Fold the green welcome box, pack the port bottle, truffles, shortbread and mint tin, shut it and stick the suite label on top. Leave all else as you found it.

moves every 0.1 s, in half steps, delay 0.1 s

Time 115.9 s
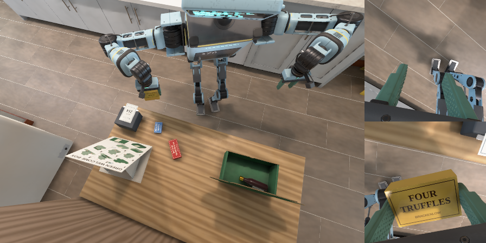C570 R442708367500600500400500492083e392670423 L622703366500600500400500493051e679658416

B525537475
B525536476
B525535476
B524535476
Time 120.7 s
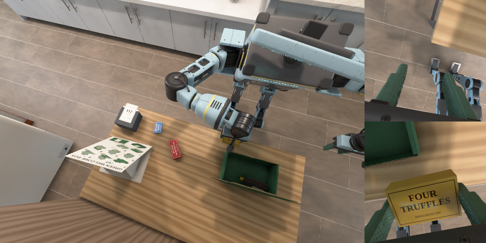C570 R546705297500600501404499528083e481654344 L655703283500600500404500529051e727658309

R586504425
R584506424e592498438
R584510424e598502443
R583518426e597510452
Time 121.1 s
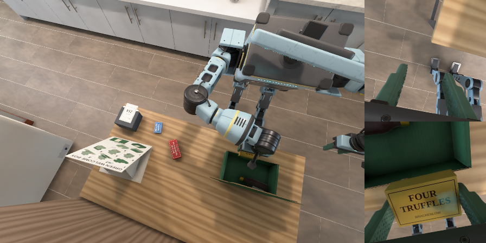C570 R564706280500600501404499528083e501654328 L655703283500600500404500529051e727658309

R573538433e587522460
R557554447
R530538470
R508514488
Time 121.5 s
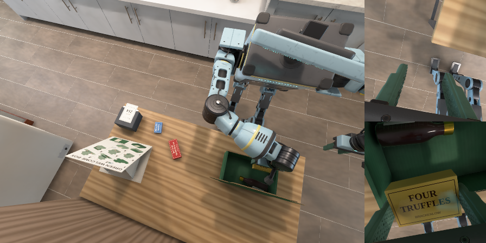C570 R579715268500600501404499528083e520659319 L655703283500600500404500529051e727658309

hold
hold
hold
hold
R496526492
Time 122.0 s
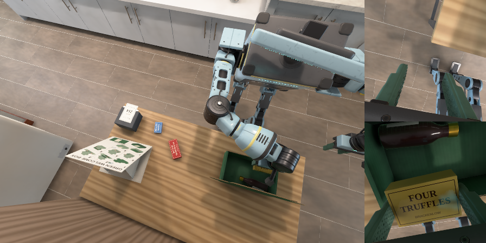C570 R579715267500600500404500528083e522660318 L655703283500600500404500529051e727658309

R494554484
R497568483
R499566487
R499564494
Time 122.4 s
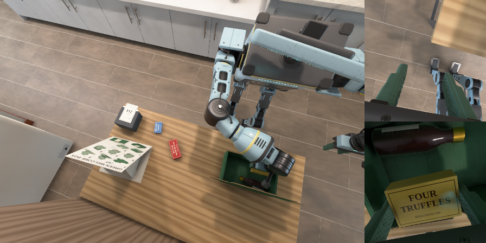C570 R579725264500600500404500528083e523665317 L655703283500600500404500529051e727658309

R498562499
R498546499
R500526500
R500516500
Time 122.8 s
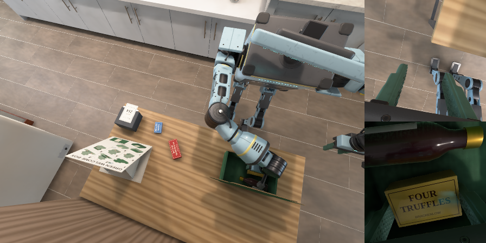C570 R578738263500600500404500528083e524672317 L655703283500600500404500529051e727658309

R500514500500500500512
R500510500
R500504500
hold
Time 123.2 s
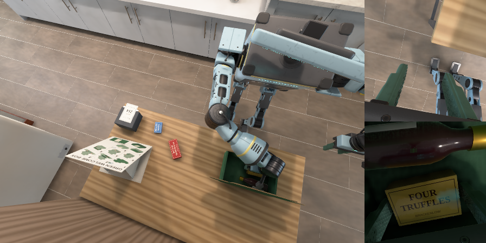C570 R578741263500600500404500528095e524674317 L655703283500600500404500529051e727658309

hold
hold
R500450500
R500402500500502500500
R497390501500512500500
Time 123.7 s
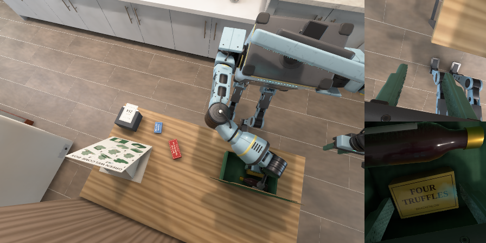C570 R578734263500600500404500528095e524672317 L655703283500600500404500529051e727658309

R493408507500526500497
R474430517500548500500e471452512
R453452527500568500500
R426466535500576500500
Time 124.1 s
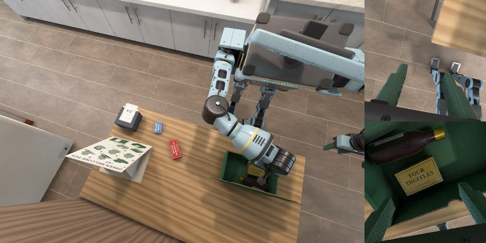C570 R575715266500600500415500553092e520660318 L655703283500600500404500529051e727658309

R407472539501574498497
R395480538501570498500
R392484536502566501500
R388490531502560501500e418488558
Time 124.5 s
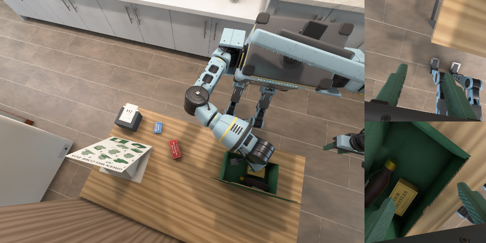C570 R554710275500600499456501590089e501655327 L655703283500600500404500529051e727658309

R386492527500558500497e422490563
R385494524500556500500e429498563
R384498519502554501500e442500558
R386500513502554501500e449500558
